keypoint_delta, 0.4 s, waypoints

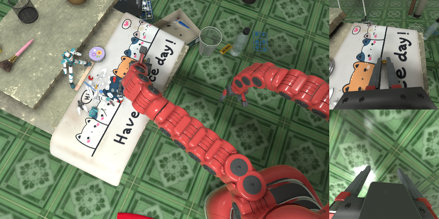R 365 1206 483, 0 100 0, 99 0 12, 80. L -37 1008 575, 13 70 70, 98 0 -18, 13. Camera 1361, 4 94 33, 100 -4 0

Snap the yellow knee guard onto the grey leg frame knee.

R500500500 L444493418478485520488485512
